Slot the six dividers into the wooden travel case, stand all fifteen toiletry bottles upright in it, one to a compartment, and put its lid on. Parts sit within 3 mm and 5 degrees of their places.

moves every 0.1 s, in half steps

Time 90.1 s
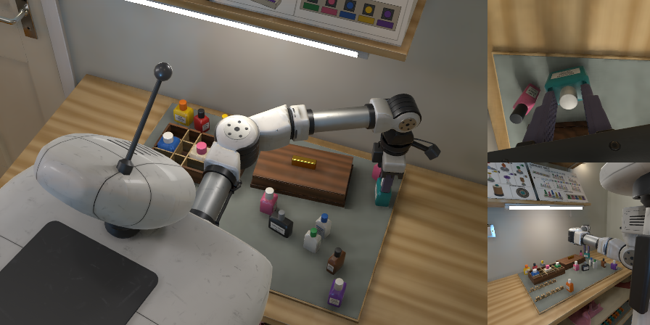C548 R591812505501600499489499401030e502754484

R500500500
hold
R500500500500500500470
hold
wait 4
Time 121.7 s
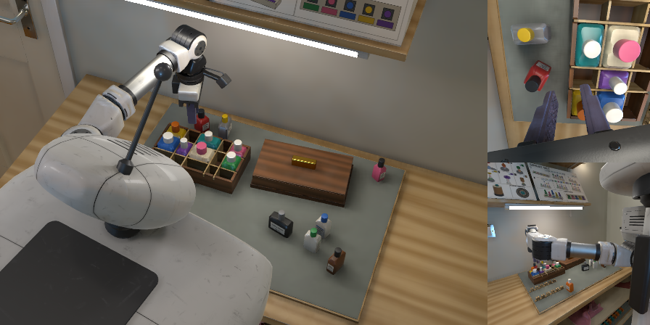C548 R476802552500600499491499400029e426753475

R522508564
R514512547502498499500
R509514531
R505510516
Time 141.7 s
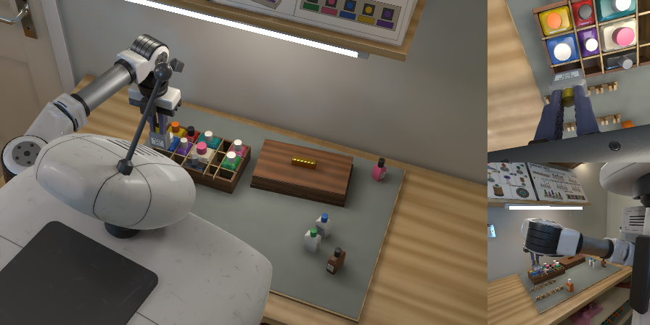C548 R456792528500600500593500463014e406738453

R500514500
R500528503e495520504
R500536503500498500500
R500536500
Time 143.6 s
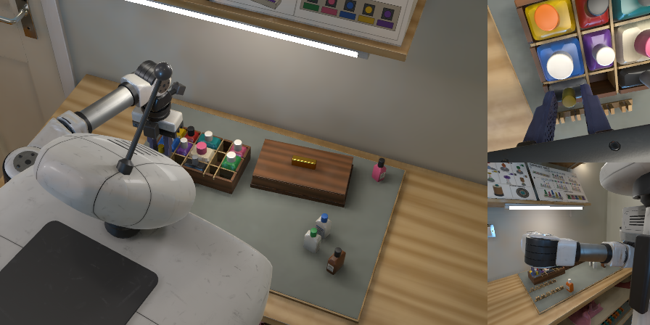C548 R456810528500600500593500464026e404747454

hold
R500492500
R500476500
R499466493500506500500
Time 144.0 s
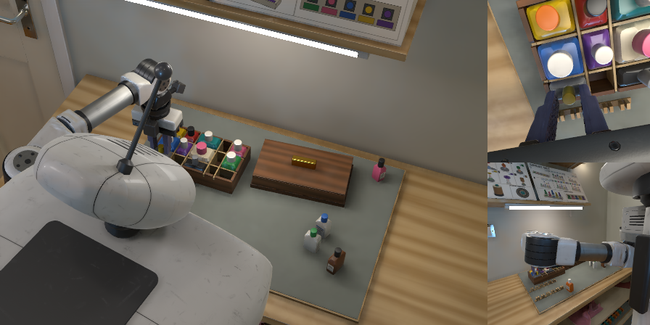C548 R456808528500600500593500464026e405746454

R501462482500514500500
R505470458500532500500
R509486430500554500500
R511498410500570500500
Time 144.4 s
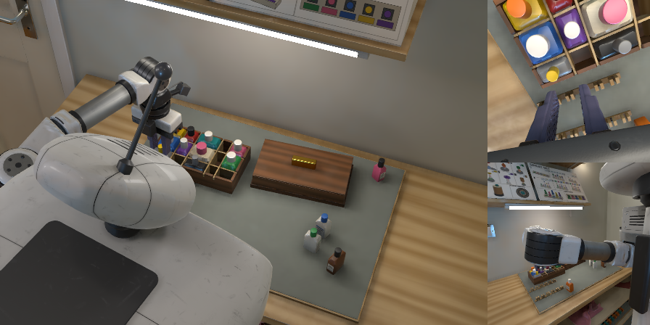C548 R457802519500600500582500442026e401743448

R511502400500580500500
R513502396498582501500
R513502393498582501500
R511502395497582500500
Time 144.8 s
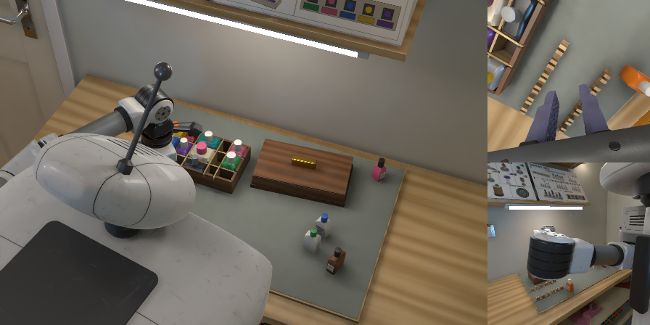C548 R460802497500600501534501406026e394745435

R511502397497582500500
R513504406497574500500
R510508421497562500500
R507510444497544500500e490524477
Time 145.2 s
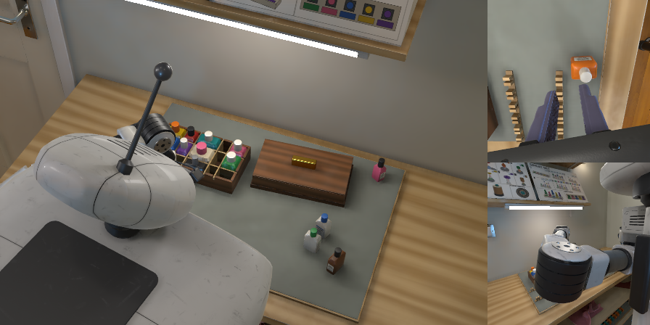C548 R463803477500600500480500402026e389750425

R504514466499526498500e493522485
R502512483500514500500e499514496
hold
hold
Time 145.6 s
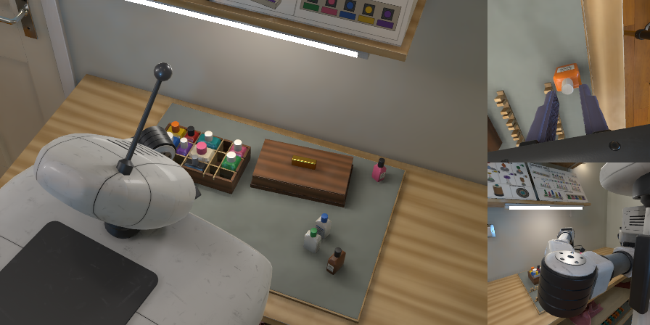C548 R463805473500600500468500405026e388753423

hold
R503508500499498498500
R506518501497498500500
R504526499
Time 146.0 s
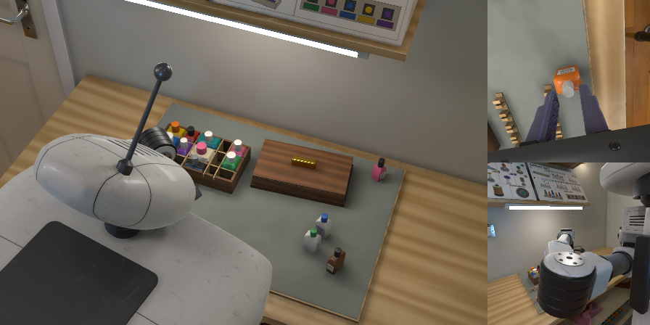C548 R464807473500600499468499405026e388753424

R501528502
R500520500
R500512500
hold
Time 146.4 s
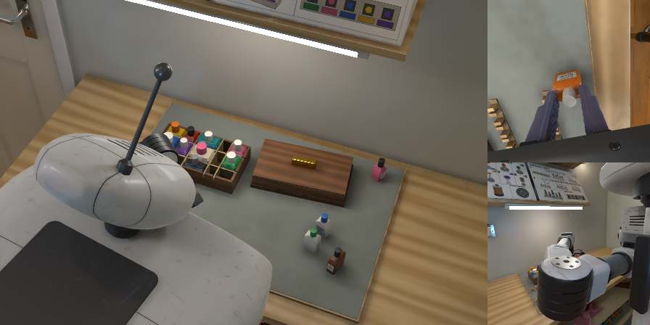C548 R464811473500600499468499405026e388756424

hold
hold
R500500500500500500474
hold
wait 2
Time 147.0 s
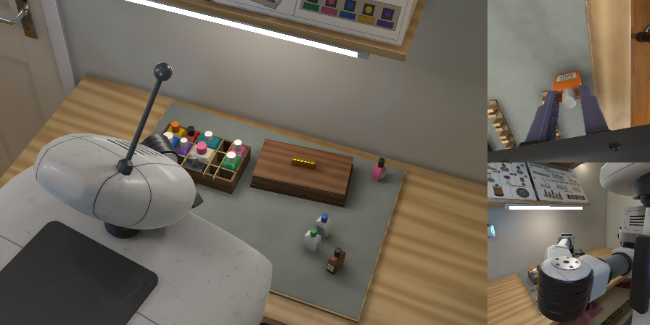C548 R464811473500600499468499405021e388756424

hold
hold
hold
hold
R500492500
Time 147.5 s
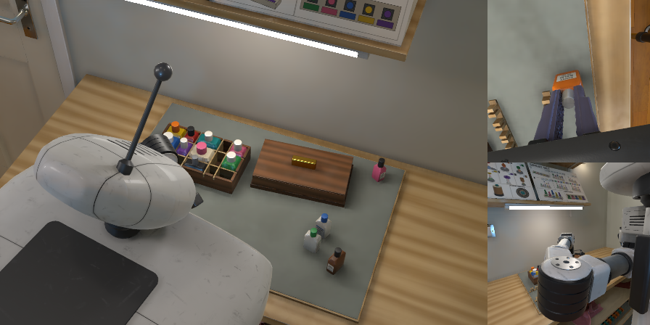C548 R464811473500600499468499405014e388756424

R500474500500498500500
R506460508500492500500
R515450519500480500500
R531452537500460500500
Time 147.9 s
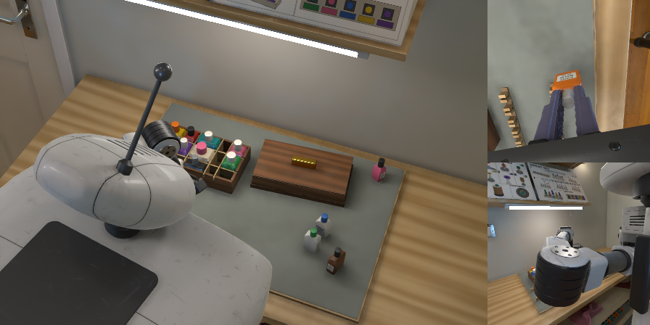C548 R465804474500600499476499403014e389751427

R548460559500438500500
R560466573500422500500
R563468577502416499500
R564466579503416500500
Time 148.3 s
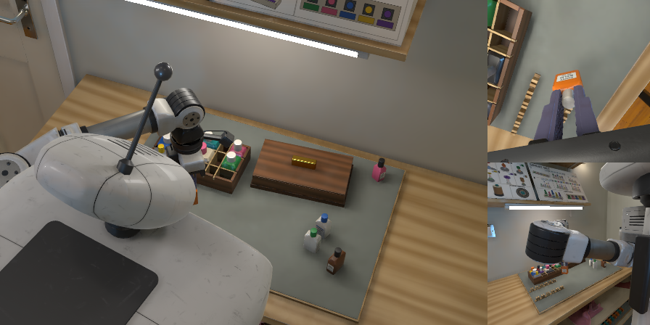C548 R479795491501600499537498407014e399739443

R564466579503416500500
R563468577502416499500e563486570
R557470572502420499500e558498564
R548482561500434500500
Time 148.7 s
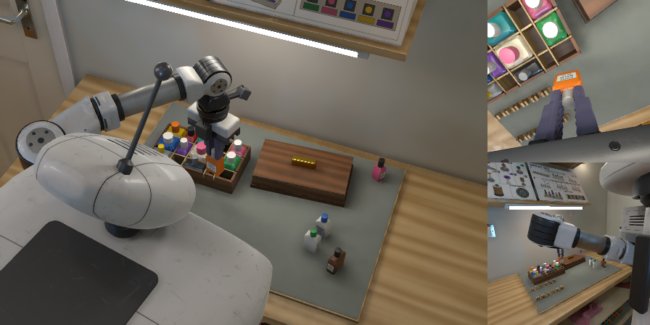C548 R491788508501600499583499445014e413734458

R537498547500450500500
R523512530502468499500
R511518514502484499500
R504518505
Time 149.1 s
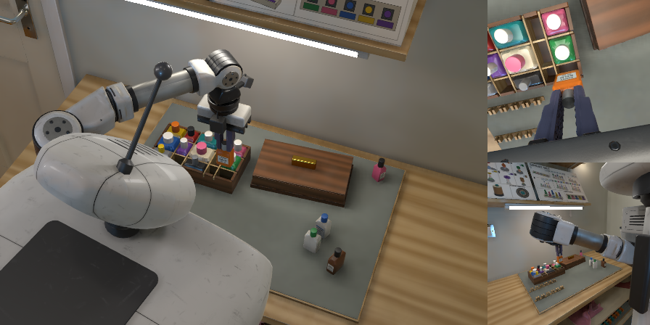C548 R496791513501600499593498463014e419732464

R500514500
R499510498
hold
R500500500
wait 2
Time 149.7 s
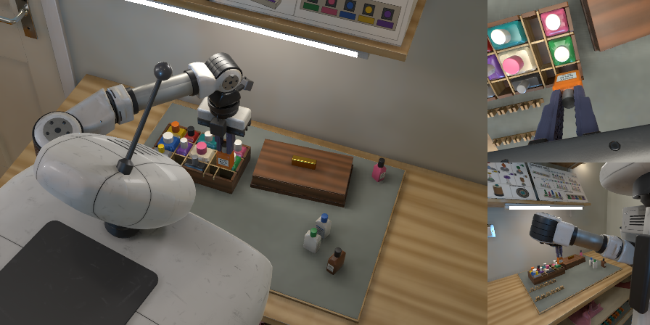C548 R496792513502600499593498463014e419733464

R500514500501500502500
R497528500
R498534501
R500536500
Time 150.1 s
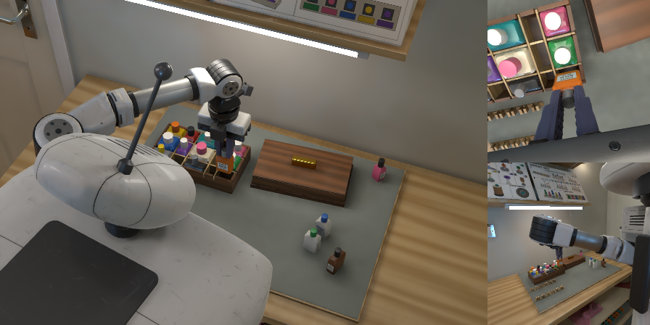C548 R496796513501600500593499463014e419735465

R500538500
R500538500
R500540500
R500538500
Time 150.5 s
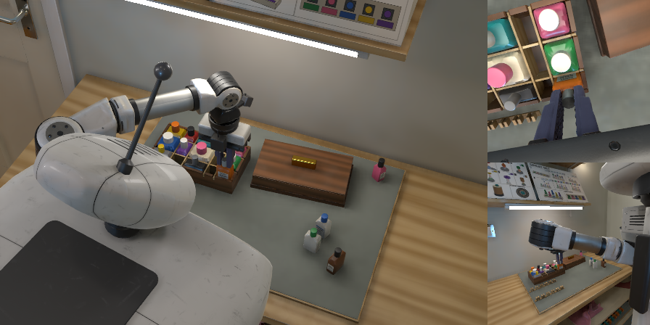C548 R496806513501600500593499463014e419739466

R500530500
R500518500
hold
hold
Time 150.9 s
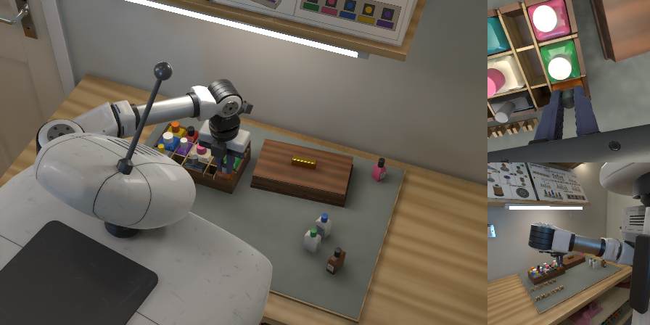C548 R496810513501600500593499463014e418741466

hold
R500500500500498500514
R500500500500498500512
hold
hold
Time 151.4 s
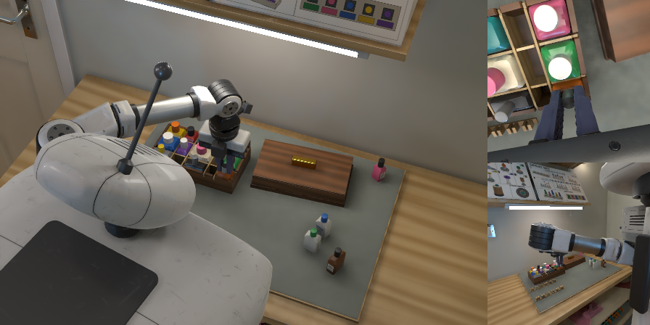C548 R496810513501600500593499463014e418741466

hold
hold
R500492500
R500478500
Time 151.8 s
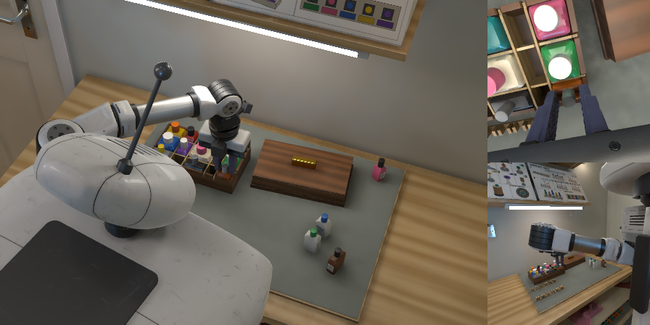C548 R496809513501600500593499463026e418741466

R505466496500502500500
R515462490500504500500
R537472476500506500500
R560486460500510500500
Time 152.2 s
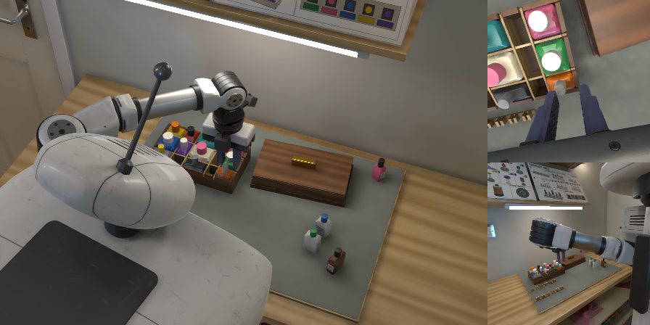C548 R498803512501600500592499462026e420737466

R579496451500514500500
R586500445500516500500
R588502444500516500500
R590502442500516500500
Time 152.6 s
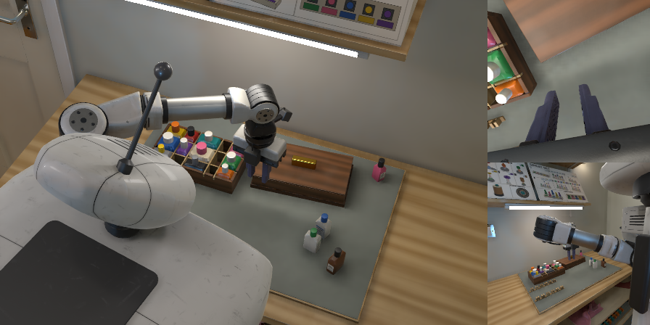C548 R515802501501600500588499452026e431735473

R588502444500516500500
R588502444500516500500
R588500444499514498500
R586500445499514498500
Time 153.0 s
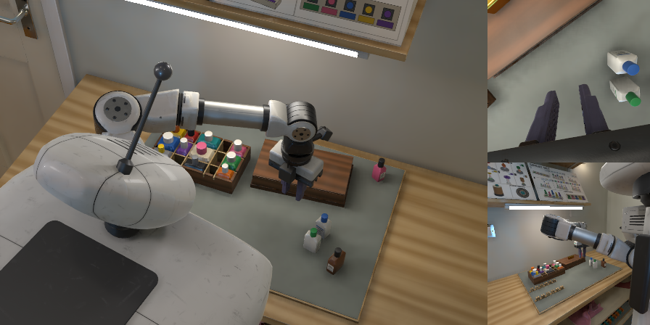C548 R537802487500600500581500441026e447734480

R577504452500514500500
R563508461500512500500
R545510470500508500500
R526510482
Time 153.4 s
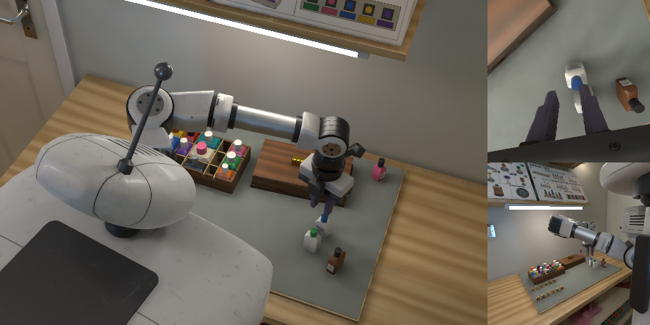C548 R551804478500600500575500434026e461734483

R514508492499502498500
hold
R500502500
hold
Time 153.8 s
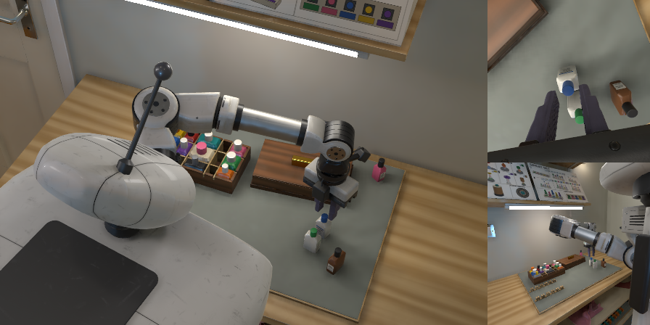C548 R553805477500600499575499434026e463735484

hold
R500514500e501514504
R498528501
R498530501
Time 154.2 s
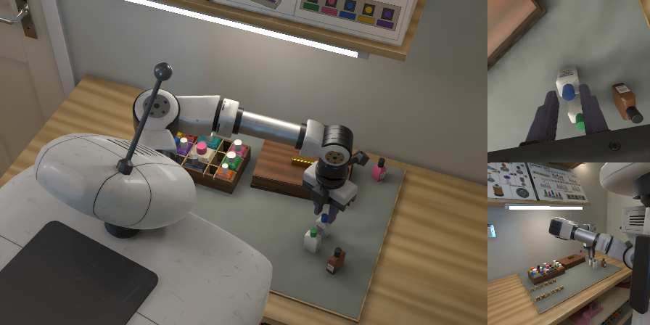C548 R552809477500600499575499434026e463737485

R500522500
R500512500
hold
hold
hold
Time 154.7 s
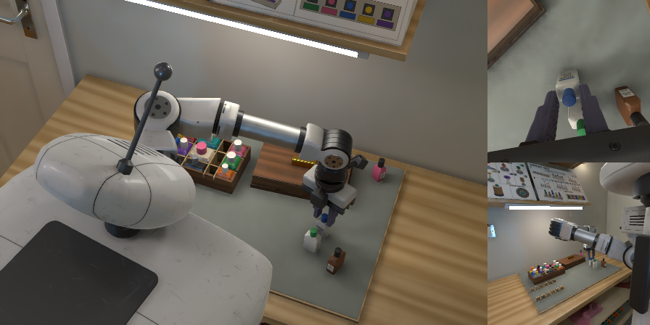C548 R552811477500600499575499434026e463738485

R500500500501500502474
hold
hold
hold
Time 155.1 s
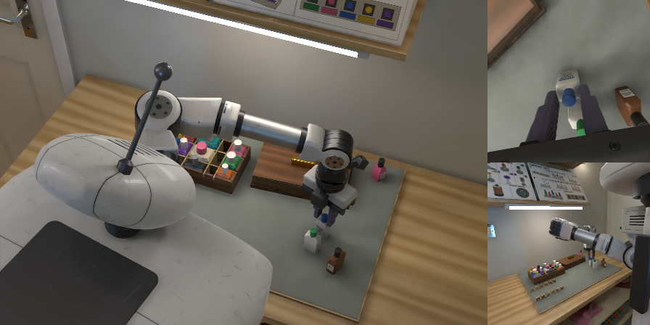C548 R552811477500600500575500434018e464738485

hold
hold
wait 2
R497492502
R491478505
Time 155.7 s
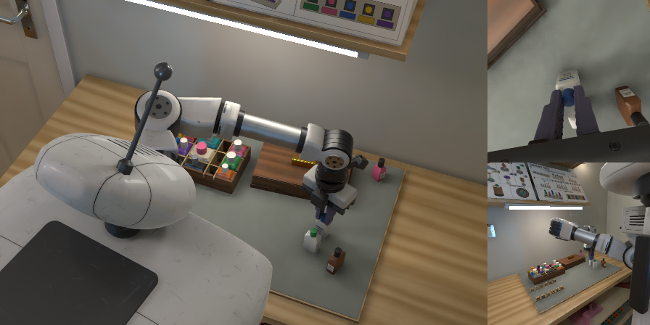C548 R552810478500600500575500434014e463738485

R471468515500496500500
R444466529500492500500
R422466543499490498500
R413466548500490500500
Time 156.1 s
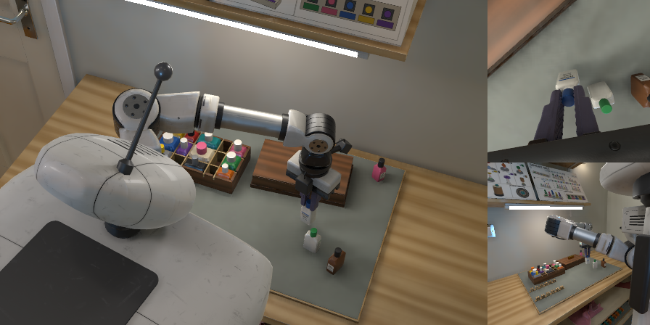C548 R544804482500600500577500437014e451734481

R410466550500490500500
R408466552498490501500e418500467
R407466550498490501500e421528473
R407468550501490502500e427528471
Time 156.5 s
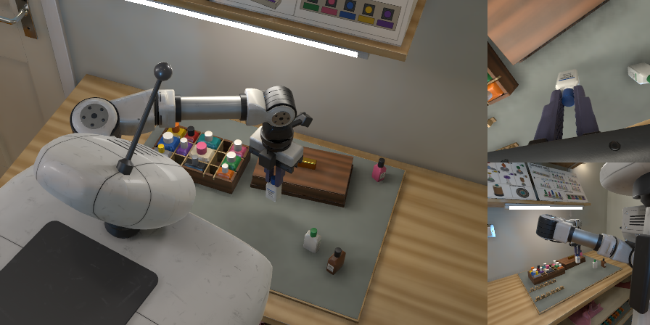C548 R524797493501600499582499443014e433736474

R410468550501488502500e434512465
R410466550500488500500e444498460
R408472552498490501500
R405482551498490501500
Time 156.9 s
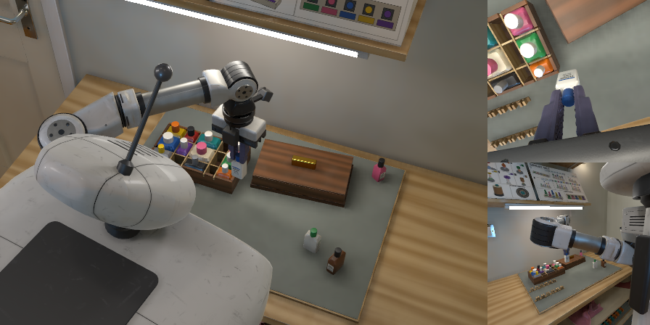C548 R501789505501600499587499450014e420737466

R404490552500488500500
R404492552501488502500
R407494553501488502500
R410496550500490500500e476494473
